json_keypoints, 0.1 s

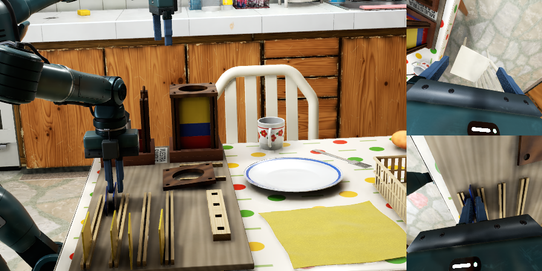R 378 -201 47, 0 0 -100, 100 0 0, 9. L 487 371 279, 1 0 -100, -26 97 0, 110. Base. Camera 515 -1469 532, 4 96 -29, 100 -5 -3
{"right": {"points": [377.2, -201.0, 167.0, 363.2, -201.0, 46.9, 392.1, -201.0, 47.0]}, "left": {"points": [485.5, 370.9, 398.5, 469.6, 433.7, 278.4, 503.6, 308.2, 278.6]}, "base": [0.0, 0.0, 0.000]}

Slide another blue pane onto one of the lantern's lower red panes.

{"right": {"points": [377.2, -200.9, 166.6, 362.9, -200.9, 46.5, 392.3, -200.9, 46.7]}, "base": [0.1, 0.0, 0.000]}
